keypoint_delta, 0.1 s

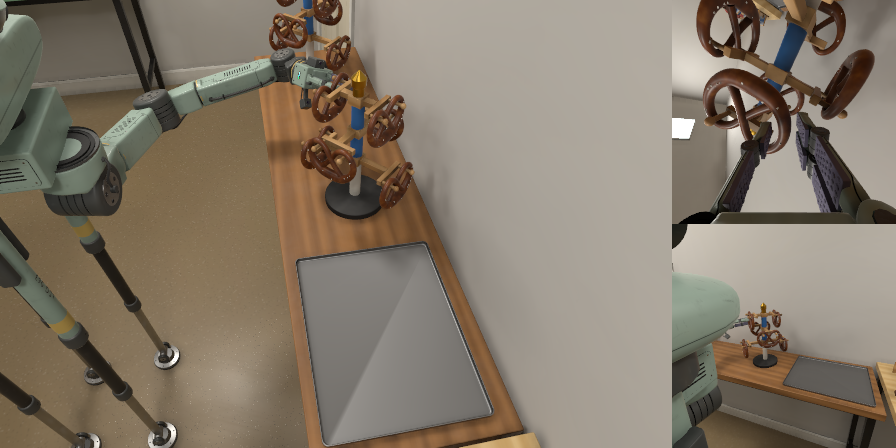R 13 607 972, 62 -17 -77, 75 42 51, 31. Base. Camera 871, 0 74 67, 100 0 0

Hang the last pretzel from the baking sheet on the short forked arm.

R483502520477489485521513515 B500500500
